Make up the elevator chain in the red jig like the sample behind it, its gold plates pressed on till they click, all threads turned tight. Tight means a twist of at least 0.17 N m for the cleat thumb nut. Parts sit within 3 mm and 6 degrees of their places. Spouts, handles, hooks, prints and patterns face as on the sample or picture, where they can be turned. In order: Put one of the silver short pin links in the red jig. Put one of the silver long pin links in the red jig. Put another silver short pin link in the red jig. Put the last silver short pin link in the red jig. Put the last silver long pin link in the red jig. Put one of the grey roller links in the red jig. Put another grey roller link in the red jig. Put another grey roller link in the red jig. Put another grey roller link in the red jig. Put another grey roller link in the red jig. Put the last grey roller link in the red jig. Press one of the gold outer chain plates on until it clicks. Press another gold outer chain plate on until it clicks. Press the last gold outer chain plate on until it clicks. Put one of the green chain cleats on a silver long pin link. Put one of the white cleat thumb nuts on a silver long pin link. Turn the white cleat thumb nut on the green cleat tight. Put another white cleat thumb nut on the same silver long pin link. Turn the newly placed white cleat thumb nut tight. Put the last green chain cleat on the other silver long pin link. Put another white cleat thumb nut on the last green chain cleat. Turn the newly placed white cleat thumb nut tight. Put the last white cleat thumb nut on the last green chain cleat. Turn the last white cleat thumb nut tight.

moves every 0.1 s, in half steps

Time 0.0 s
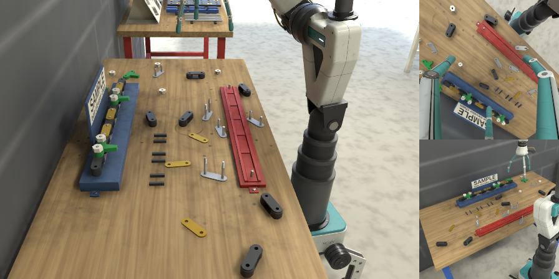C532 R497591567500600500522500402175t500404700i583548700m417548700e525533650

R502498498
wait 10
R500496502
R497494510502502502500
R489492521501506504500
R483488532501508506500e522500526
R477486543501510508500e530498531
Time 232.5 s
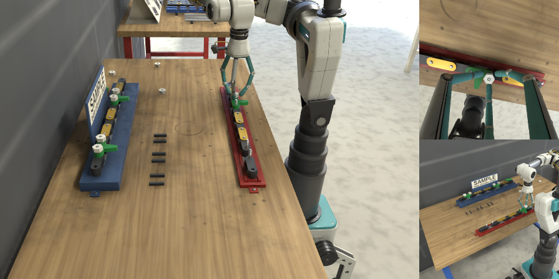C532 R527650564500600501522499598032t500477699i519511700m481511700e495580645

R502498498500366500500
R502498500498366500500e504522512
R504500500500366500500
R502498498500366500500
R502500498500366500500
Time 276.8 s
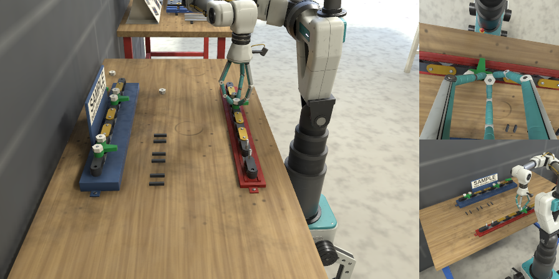C532 R528650552500600498465498406019t500486699i514508699m485509699e491582633

R504498498500606500500e504478502
R504498498502628500500
R502496498500636500500
R502498498500640500500
R502498498500640500500e504476502
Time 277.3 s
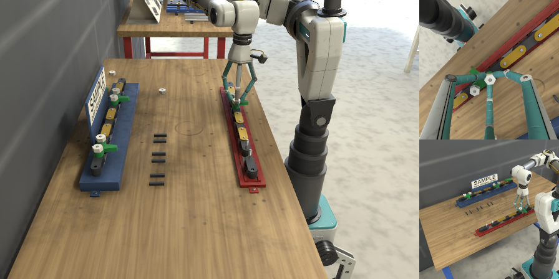C532 R528650552498600499404498471019t500486698i516508699m487510699e492578632

R502498498500640500500i481492493m515488494
R502498500500640500500t500513496i478492492m517487493
R502498500500640500500t500515495i476491491m519485492
R502498500500640500500t500516494i475491490m519485491e506474502
R502498500500640500500
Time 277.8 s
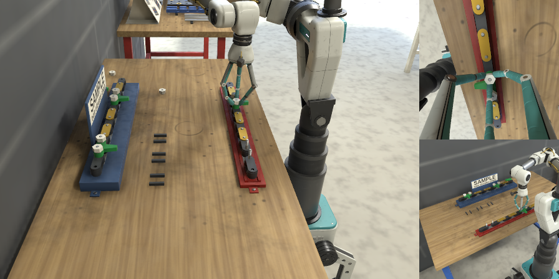C532 R528650551498600501425498566018t500486699i515507699m487509699e492573631

R502498502500640500500
R502498502500638500500e508470508
R502498502502638500500
R502496502502640500500
R502496502502640500500t500518494i476493492m520488492
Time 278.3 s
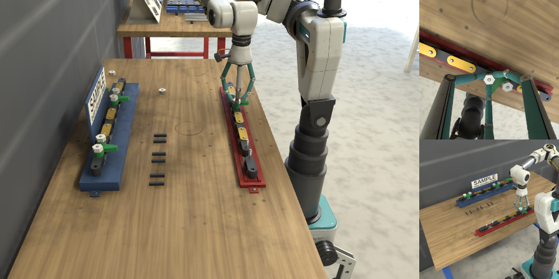C532 R528650551500600502515498599018t500485699i514507698m486507699e494566631

R502498502500640500500
R504498502500640500500e510470512
R504498502500640500500i479492492m522489491
R504498502500640500500
R504498502500640498500e516466510
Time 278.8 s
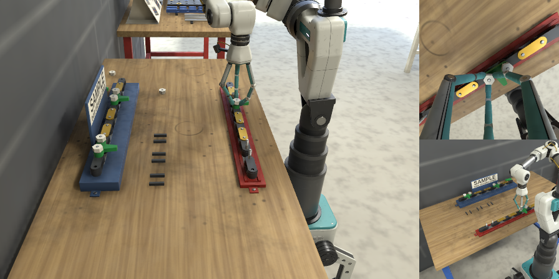C532 R528651551501600501592499540018t500485699i513508699m485507699e496560632

R504498502500640498500
R504498500500638500500i480490492m523489491
R504498500502638500500
R504498500502638500500
R506498500500616498500e518464504
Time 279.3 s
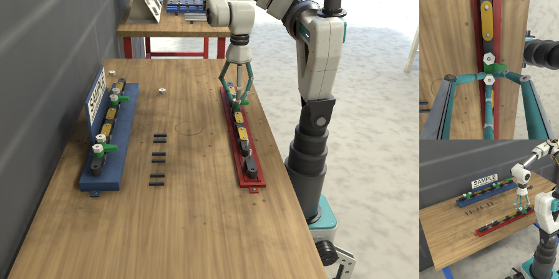C532 R528651552501600499583498445018t500486699i513508699m485507699e499552632

R504498500500574500500
hold
Ri480488491m524489490
hold
hold
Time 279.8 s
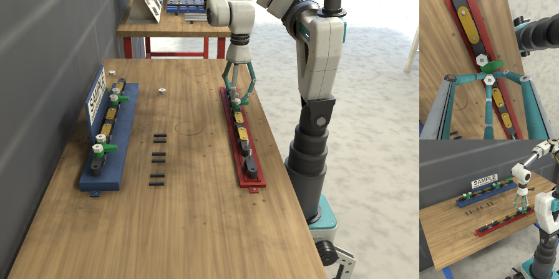C532 R528651552501600499568498427018t500486699i513508699m485508699e501548632

R504498498500494500500t500512496i484491494m518491494
R504498498500488500500t500504499i495497498m506497498
R504498498500474500500t500499500i501500500m499500500
R504498498500456500500t500499500i501501500m499501500
R504498498500424500500t500499500i502501500m499502500
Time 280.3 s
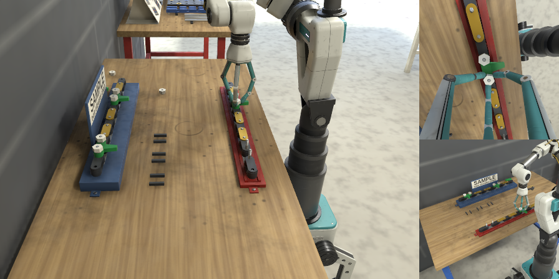C532 R528650552501600499580498440023t500483699i514509699m482508700e501550632

R502498498500396500500t500498500i502501500
R502498498502378500500t500496500i504502500m498503500
R502498496502370500500t500495500i504502500m499503499
R502498496500368500500t500495500m499503499e486536502
R502498496500366500500m500501500
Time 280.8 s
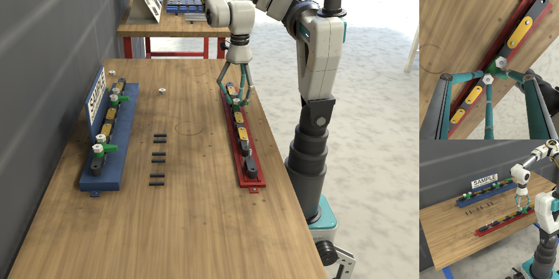C532 R528650552502600501599498515033t500477699i519512699m480512699e497558632

R502498498500366500500t500499500
R504498498500366500500t500501500i501500500
R502500498500366500500e490530500
R502500498500366502500
R502500498500366502500
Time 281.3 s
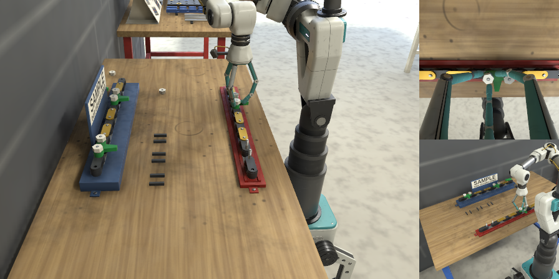C532 R528650552500600502535498594033t500477699i520512699m480512700e495564631

R504498498500366500500
R502498498500366500500
R502498500500366500500e494530508
R502498500500366500500
R502498498500366500500
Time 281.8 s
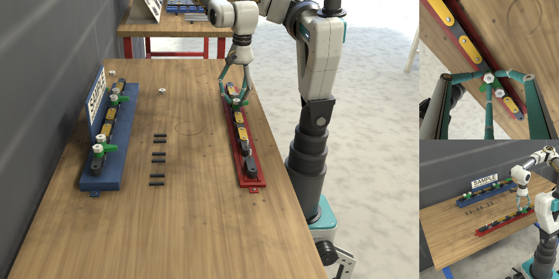C532 R528650552499600501443498582033t500477699i520512699m480512700e493570631

R502498498500366500500e496528510
R504498498500366500500
R504498498500366500500
R502500498500366500500e498524512
R500500500500366500500
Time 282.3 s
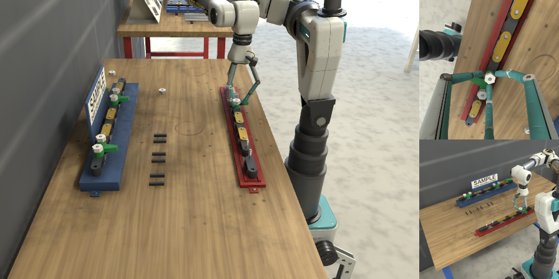C532 R528650552498600500400498499033t500477699i520512699m480512700e492576632

R502498500500366500500
R504498498500366500500
R502498498500368500500e498526512
R500500498500368502500
R502498498500374502500
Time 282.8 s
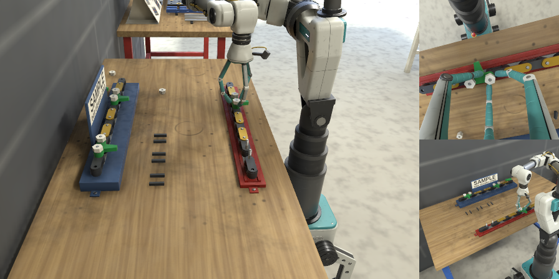C532 R528650552499600498443498418033t500477699i520512699m480512700e491581633

R502498498500408500500
hold
hold
hold
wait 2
Rt500504500i497498500m504497500
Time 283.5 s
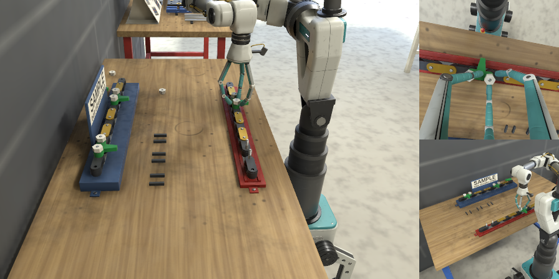C532 R528650552500600498471498404033t500477699i520512699m480512700e491583633

hold
Rt500504500i497498500m505497500
Rt500504500i497498500m505497500
Rt500504500i497498500m500500499
Rt500504500i497498500m500500499
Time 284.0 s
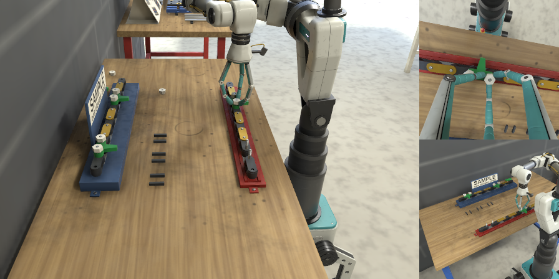C532 R528650552500600498471498404022t500484699i516509699m484509700e491583633

Rt500504500i501500500
Rt500503499i496498499m506497499
Rt500509496i487493495m515492495
Rt500511496i483490494m518490494
R504498498500522500500t500511496i484491494
R504498498500566500500m516491494e504484504
R504498498500606500500
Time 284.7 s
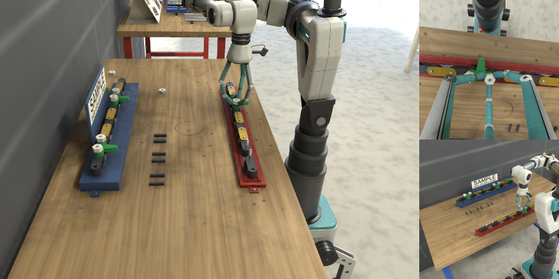C532 R528650552500600498459498409019t500486699i514508699m485509699e491583633

R504498498500628500500
R502498498500636500500
R502498498500638500500e504474502
R502498498502640500500
R502498498502640500500t500511496i482493493m515489493
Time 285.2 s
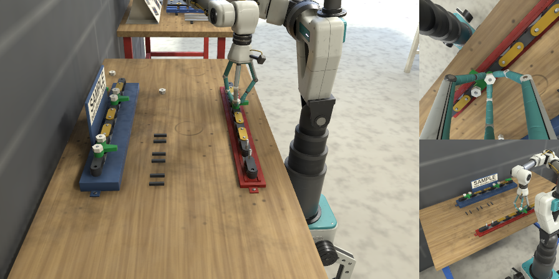C532 R528650551498600499402498481019t500486698i516507699m486509699e492577632

R502498500500640500500t500513496i479492492m517487493
R502498500500640500500t500515495i476491491m519486492e506474502
R502498500500640500500t500516494i475490490m520486491
R502498500502640500500i475491490m519486491
R502498502502638500500
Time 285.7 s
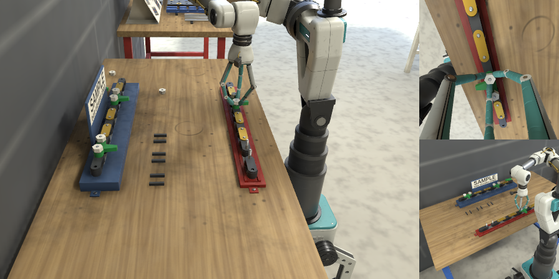C532 R528651551499600501432499573018t500486699i515507699m487508699e493572631

R502498502502638500500e506474506
R502498502500640500500
R502498502500640500500
R502498502500640500500e510470508
R504498502502640500500i477492492m520489492
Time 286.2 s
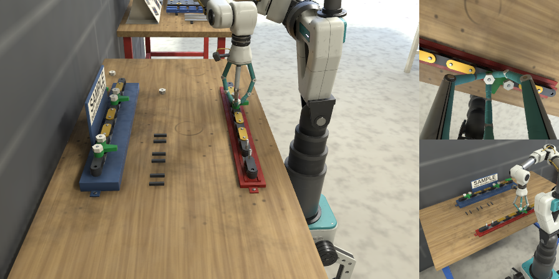C532 R528651551500600501525499597018t500485699i514507698m485507699e494566631

R504498502502640500500
R504498502502640500500
R502498502500638500500e512470512
R504498502500638500500
R504498502500640500500
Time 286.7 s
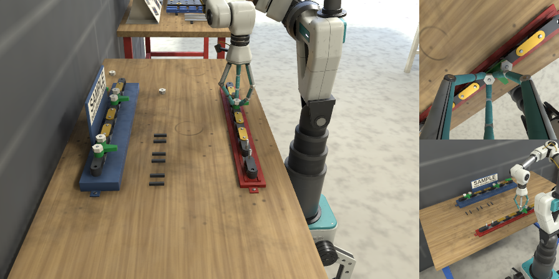C532 R528651551501600500595499531018t500485698i514507699m486508699e496559632

R504498502500640498500m521487491e518462506
R504498502500624498500
R504498502500596498500i475495491m518483491
R506500504502570500500i473496490m516481491
R502498498500498500500i472498490m514479491
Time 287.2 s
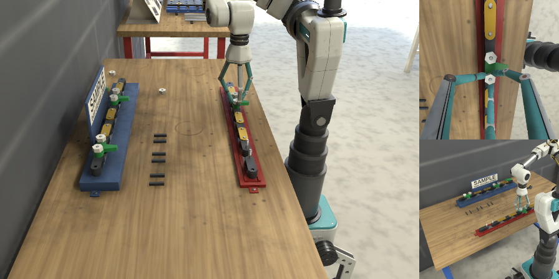C532 R527651551502600499588498453019t500486698i517504699m489512699e499553633

hold
Ri471499490m514478491
hold
R504498498
Rt501514495i478493491m516485492
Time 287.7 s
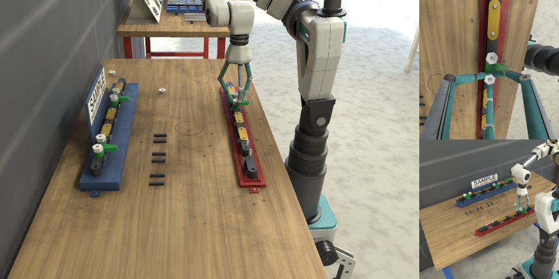C532 R527651551502600499593498463019t500485698i516505699m487510699e499554633

Rt500507498i488499497m506491497
Rt500499500i500501500m499500500
Ri501501500m499501500
Rt500499500i501502500m498501500
Rt500499500i501502500m498501500
Rt500497500i503503500m497501500
Rt500489500i507506500m491504500
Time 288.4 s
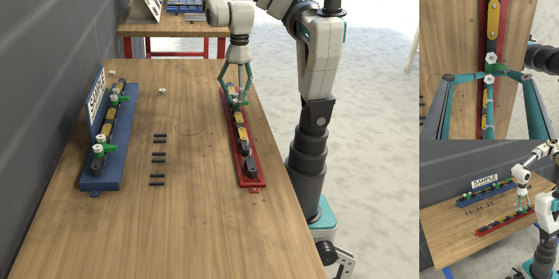C532 R528651551502600499593498462026t500482699i519508699m484512699e499554632

Rt500485500i509507500m489504500
Rt500490500i506506500
hold
Rt500501501
hold
R500486500
